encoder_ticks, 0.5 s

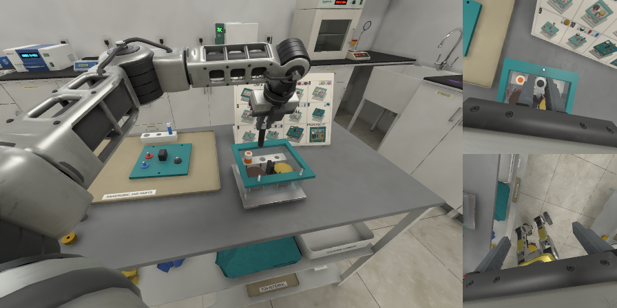R joints 141 57 -101 108 -53 110 -107, 331 -250 360, 0 0 -100, -29 -96 0, 110. L joints 101 30 -94 85 -107 95 94, 564 193 196, 33 29 -90, 66 -75 -1, 19. Torso joints 416. Base. Camera 115 42 452, 68 39 -62, 50 -86 0
3647,2692,897,3281,1443,3304,829,110,3196,2393,976,3015,833,3126,3117,19,416,0,0,2048

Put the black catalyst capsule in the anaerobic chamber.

3647,2692,897,3280,1443,3304,828,110,3179,2372,973,3010,823,3115,3137,15,416,0,0,2048
